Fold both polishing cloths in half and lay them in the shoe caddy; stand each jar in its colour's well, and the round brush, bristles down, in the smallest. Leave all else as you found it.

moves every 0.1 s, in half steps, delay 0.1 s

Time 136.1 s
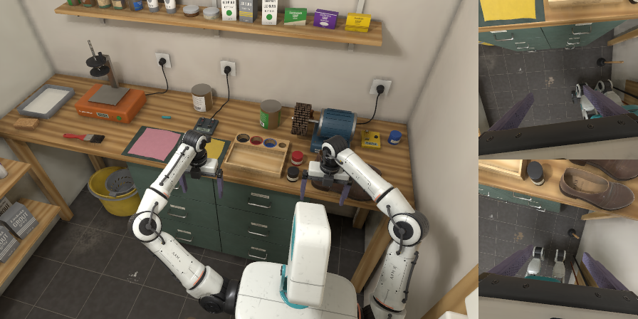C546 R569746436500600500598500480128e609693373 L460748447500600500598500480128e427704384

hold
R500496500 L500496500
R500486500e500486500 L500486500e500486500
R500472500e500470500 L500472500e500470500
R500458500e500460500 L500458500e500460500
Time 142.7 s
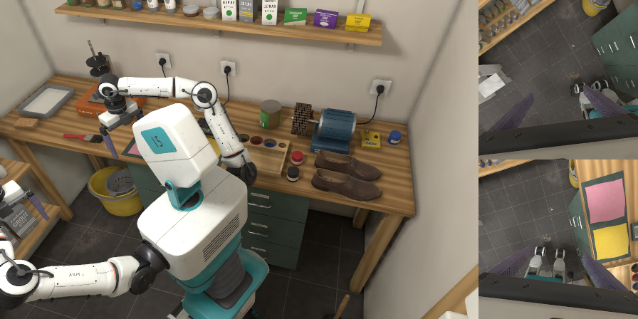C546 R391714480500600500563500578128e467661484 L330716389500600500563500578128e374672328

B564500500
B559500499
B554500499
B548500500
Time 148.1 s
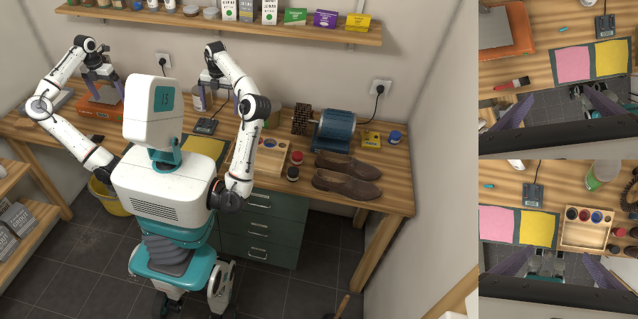C546 R476714529500600500596500470128e509661463 L356714551507600503596495471128e321675485

L435510490505502489500e465528465
L436516488505504487500e464534467
L436524486504504484500e464538467
L440530488504506484500e465542470
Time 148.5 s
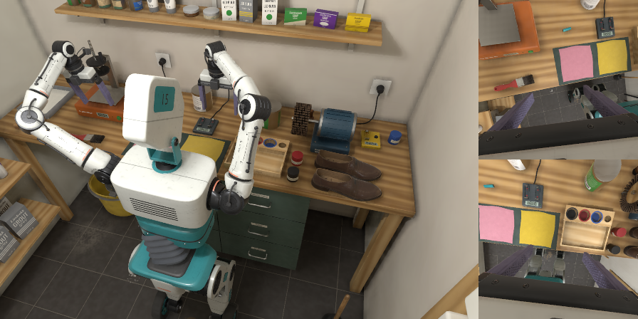C546 R476714529500600500595500470128e509661463 L340716549517598508594486470128e313682477

L446536488504510484500e467546475
L453544489505514483500e469552480
L462552492506516481500e472556484
L472556495506518481500e475558492
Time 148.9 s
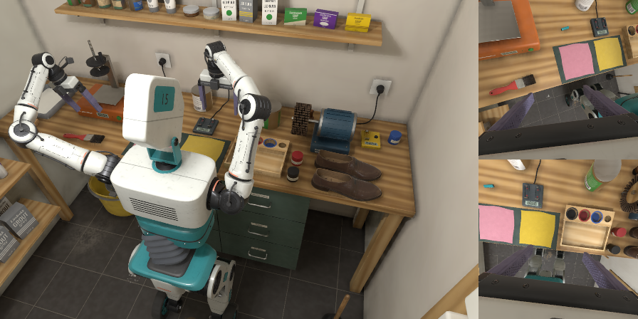C546 R476714529500600500596500470128e509661463 L329724546531594510589475462128e306693472

L483558499505520483500
L496560505507524483500
L507560509509528484500e487560516
L518558514511530485500e491560522
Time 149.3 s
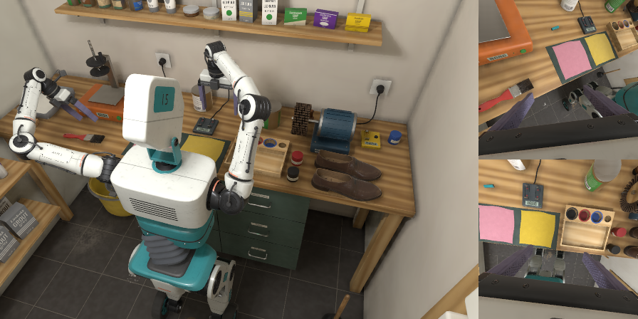C546 R476714529500600500595500470128e509661463 L325737546547588509577465447128e301705471

L527556518511532485500e496552524
L537550520512534488500e499550532
L544542523514534488500e502544540
L548536525515536491500e505534544
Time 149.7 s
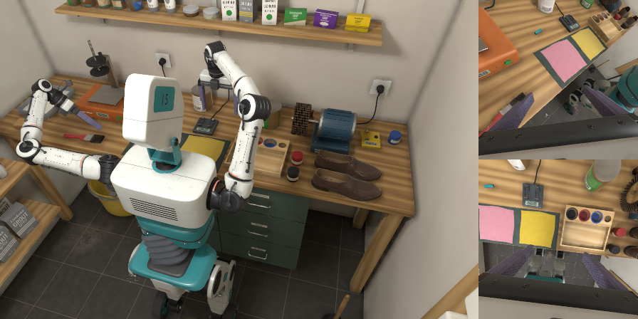C546 R476714529500600500596500470128e509661463 L329748549557582504560462430128e300718477

L550530526514536493500e512526544
L554522525515536496500
L553516525516536498500
Re502500501 L551510524518536499500e517502542
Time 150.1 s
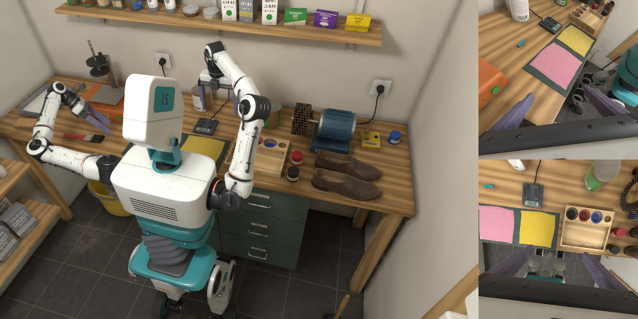C546 R476714529500600500595500470128e509661463 L342756555563578495532468411128e302724487

L547506522517534501500e518492538
L549500523519536502500e521488542
Re502500501 L541498522516534503500e521484537
L532494518516528504500e519480528
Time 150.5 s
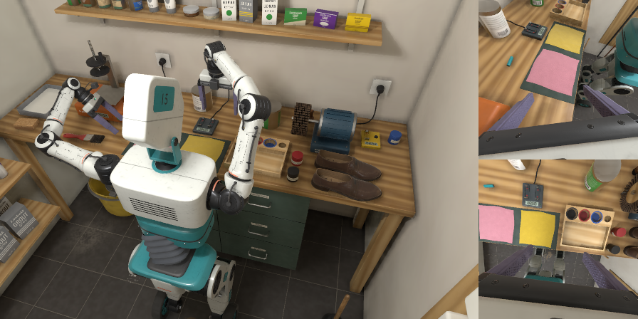C546 R476714529500600500596500470128e509661464 L351757560561579489510479403128e306724496

L528488516515526506500e518480525
L523490512515524506500e516482524
L519490512513520505500e514480519
L515490511510518507500e513478514
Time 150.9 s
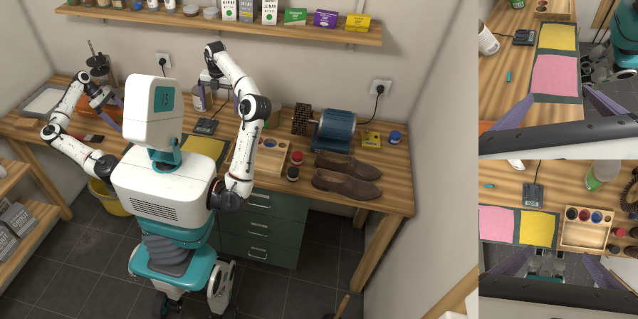C546 R476714529500600500595500470128e509661464 L358755563555582485489490401128e310719502

L511488509510516507500e512480514
L509490508508514506500e509482508
L506492507507510505500
L504494506505508504500
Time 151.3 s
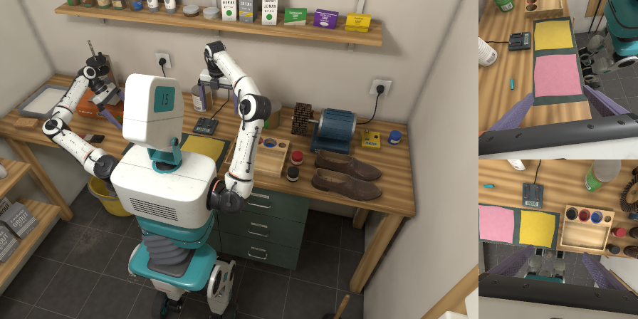C546 R476714529500600500596500470128e509661464 L361753566548586485475498403128e313715505

L503496503504506502500
L501496503
L500498500502500501500
L500500500
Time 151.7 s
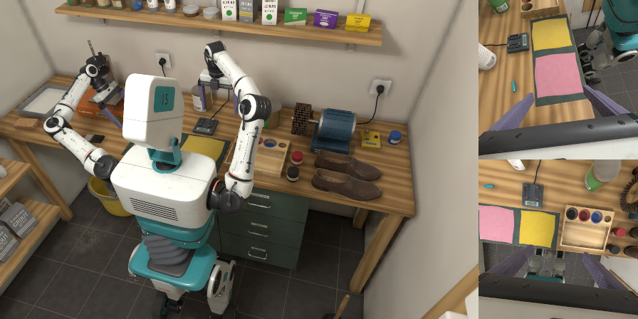C546 R476714529500600500595500470128e509661464 L362752567546587486471500404128e314714506

hold
hold
R490506502499506502497 L505506498500500500482
R478514506498514506490 L510512496500500500460
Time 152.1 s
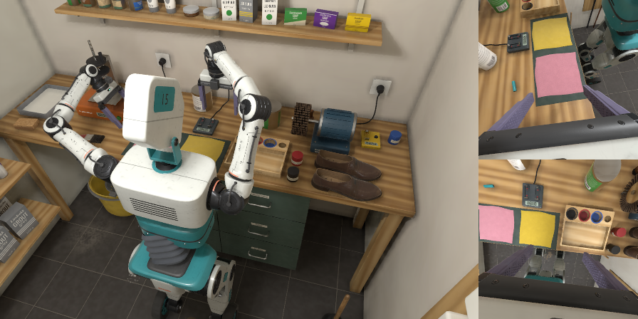C546 R476714529500600500595500470128e509661464 L362752567546588486471500404128e314714506

R465524511497522507500 L512520497500500500460
R455532513494530508483e477506518 L514526497500500500460
R448534515493534510500e474508519 L515528496500502500460
R447534517495534511494 L512530497498502499460
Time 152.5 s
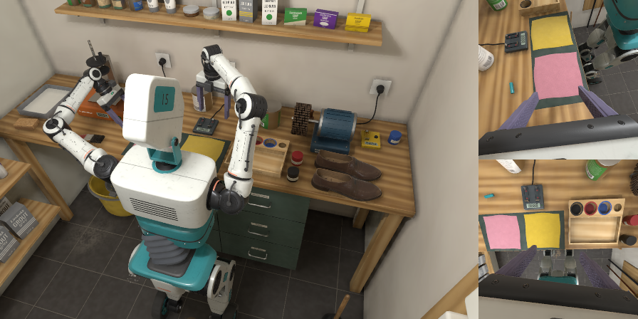C546 R467720532494600497588504452111e506663467 L365756566546588486471500404092e313715505

R447534517495532511500e493518525 L510538496498500499462
R449534517495532511493e497520527 L510544498
R449534517495532511500 L508552497
R448534515495534511493 L505556498
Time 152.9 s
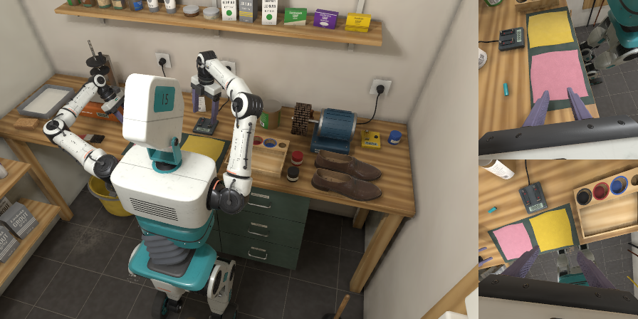C546 R457726535486599496575508434098e503666472 L367764565546588485470499404047e312717505

R448532515495534513500 L503544499
R447534517495532513493 L500524500e499496497
R449534517495532511500 L500510500e499492497
R449534517495534511494 L500504500e499498497
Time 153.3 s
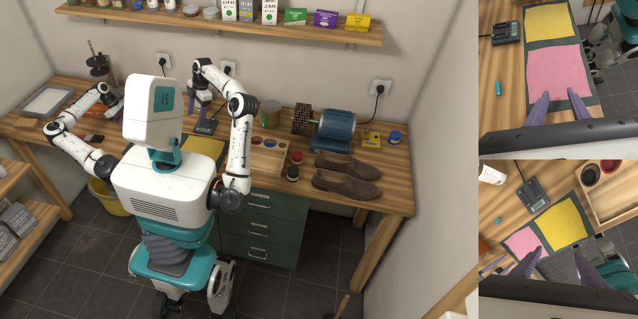C546 R445735539476597496552510415084e500669477 L367773565546588485470499404047e312719504

R449532517495534511500 Le500502500
R449532517495532511493
R448532519495532511500
R448534519495534511493e492516518
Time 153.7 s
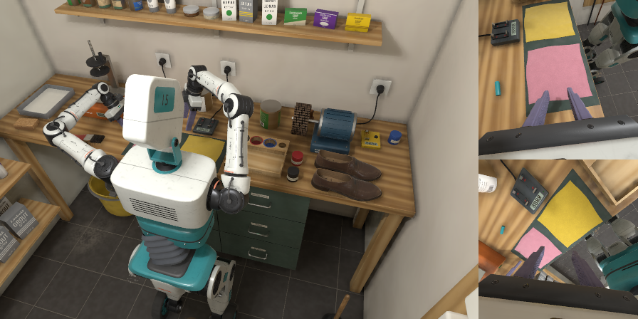C546 R433742543468595500529509405071e496672479 L367774565546588485470500404047e312719504

R449532517495534511500e491514516
R451532518495532511493e489514515
R453534519495532511500e489518515
R454536517495534511493e495522517
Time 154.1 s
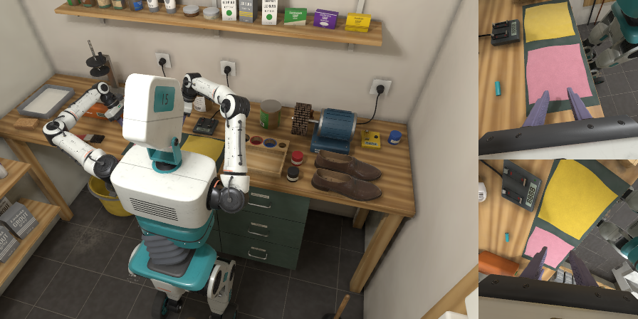C546 R424748547462592504506507400057e493675483 L368773565546588485470500404047e312718504

R458536517495534511500
R463536515495532511496
R466540514496528509500e495518513
R469548511497522507500e498528519
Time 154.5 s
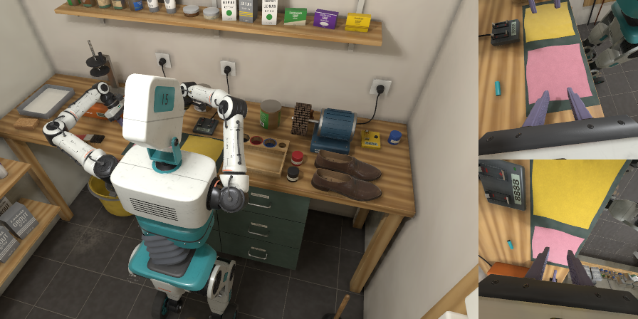C546 R414756550456589511481502402046e490679486 L367774565546588485470500404047e312718504

R475560509499512506500e497534523
R480566507e498542525
R490554504e500536522
R497532503
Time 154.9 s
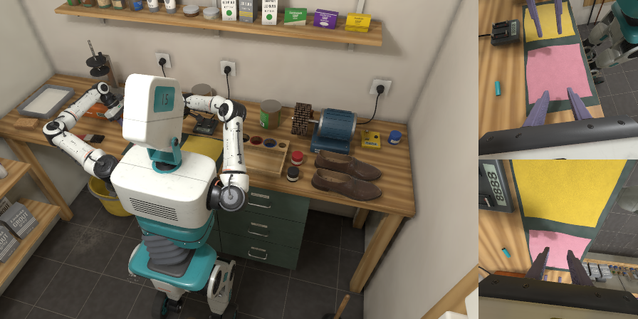C546 R409769552454588514471500404046e490687491 L367774565546588485470500404047e312718504

R502514501
R501506498
R500502500
hold
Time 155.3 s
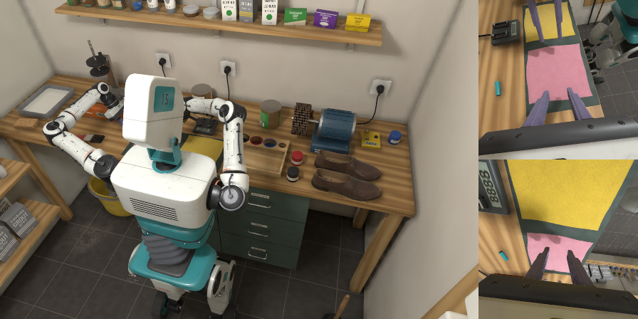C546 R408773552454588514471500404046e490690493 L367773565546588485470500404047e312718504

hold
hold
R500514500 L502512501
R502526501e502518510 L502526501
R501538503e507530514 L501538503
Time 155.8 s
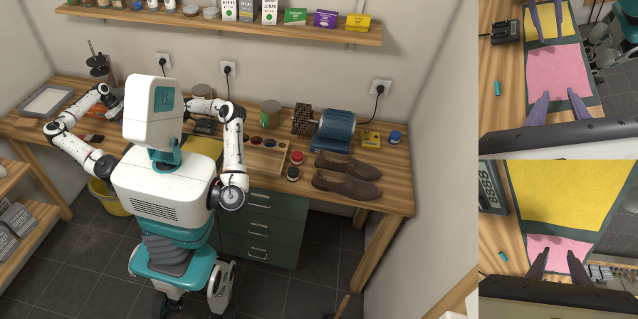C546 R408776552454588514471500404046e490690493 L368775565546588485470500404047e312718504

R501542503e504530515 L501544503
R501538503 L500538500
R500528500500500500489 L500528500500500500488
R500516500 L500516500
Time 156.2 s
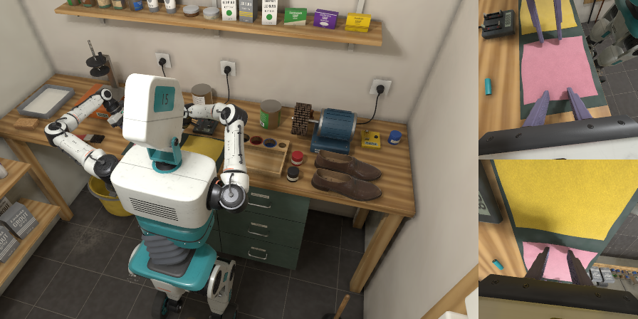C546 R409784553454588514471500404046e491696496 L368784565546588485470499405047e312720504

R500508500500500500490 L500508500502500501477
R500510500
R500510500499500497490 L500510500500500500490
R500510500499500497490 L499508502500498500490
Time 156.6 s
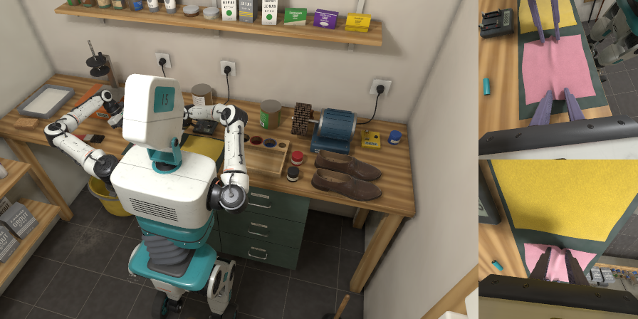C546 R409784553453587515471500404036e491697496 L368784565546588486470500405024e312720504

R500508500499500497490 L499508502500498500490
L499506502499500502490
R500506500500500500490 L499506502497500501490
R500506500500500500490 L499506502500500500493
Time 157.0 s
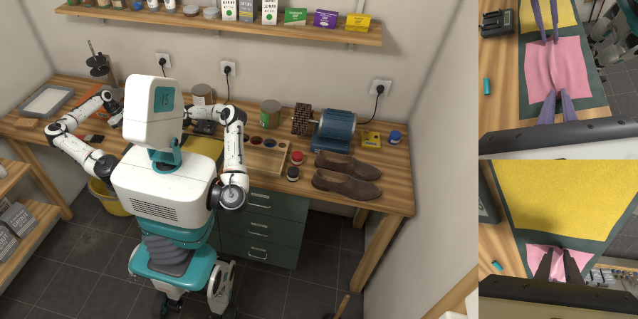C546 R408784553454588514471500404026e490697496 L368784565546588486471500404015e312720504

R500506500498500499490 L499506502500500500493
R500506500499500497492 L499506502500500500493
R500506500498500499492
R501506498500498500495
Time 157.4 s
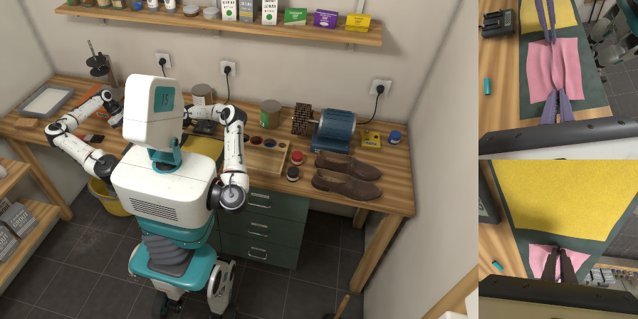C546 R408784553454588515470500404010e490697496 L368784565546587486471500404008e312720504

R501506498500498500495
R500506500499500497495
hold
hold
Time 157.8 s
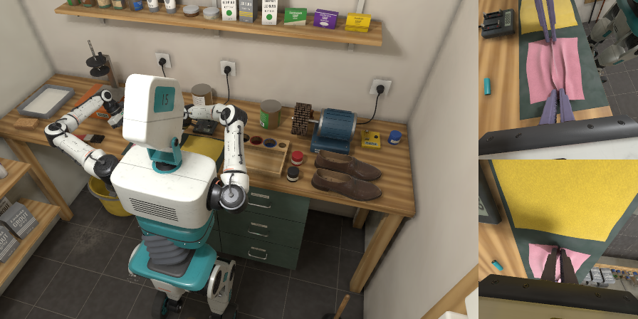C546 R408784553454588514471500404007e490697496 L368784565546587486471500404008e312721504

R501506498
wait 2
R501492498 L498490499
R501474498 L498474499
R500446500502500501500 L500446500502500501495
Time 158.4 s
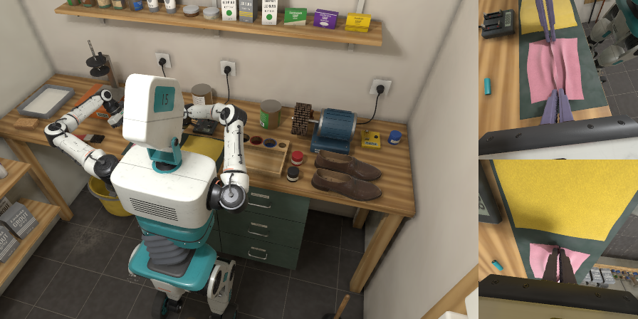C546 R408783553454588514471500404006e490696496 L368783565546587486471500404005e312720504

R501424498 L500424500
R503410499503500499500 L500410500503500499500
R506404501 L504404500503500499500
R525410498503500497500 L524410495503500499500
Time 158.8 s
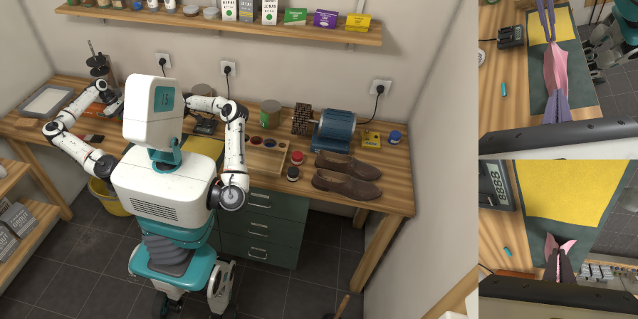C546 R409769553454588516471502404006e492689492 L368769565546588487471502404003e312718503

R549424493505500498500 L549424493504500500500
R577454487507500499500e561456463 L576454489507500499500
R594482484507498499500 L595482486508502497500e509484508
R602496485508498497500 L600496484508500497500
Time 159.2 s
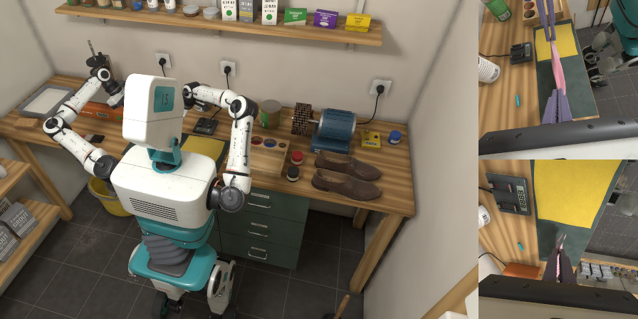C546 R419753551456587519470506405006e500679485 L378753564547588491471505404003e314714505

R602500485506500496500 L602500485508500497500
R602502485506500496500 L603502483508500497500
R602502485508500497500 L602502485509500495500
R603500483508500497500e571496450 L602500485509500495500e530480526
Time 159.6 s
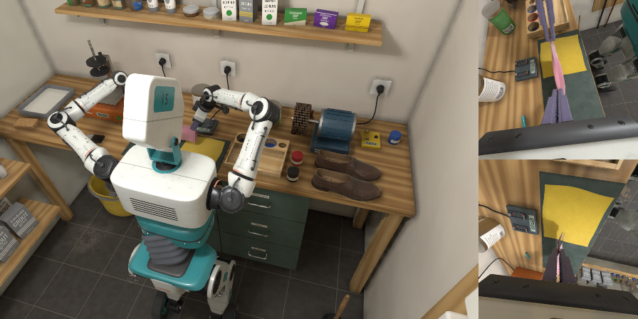C546 R441752548457587524471512405006e518676477 L400752560548587496471511405003e318711510

R603500483506500496500e566500448 L603502483508500497500e538474529
R603500483506500496500e566506448 L602502485508500497500e542476533
R602500485506500496500e565512445 L604502486508500497500e549478534
R602500485506500496500e565520445 L602500485508500497500e553478533
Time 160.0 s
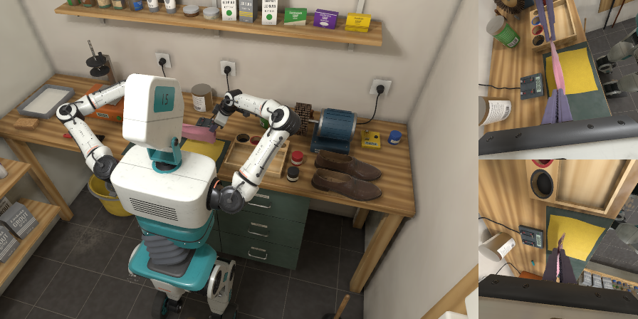C546 R466752544458586531471520406006e534676465 L425752556550586501471518406003e326706516

R602502485506500496500e569536445 L602500485510498496500e558476533
R602502485506500496500e567544444 L602502485510500496500e565476532
R603502483506500496500e566554443 L602502485508500497500e572476531
R602500485507500494500 L604500486508500497500e577476528
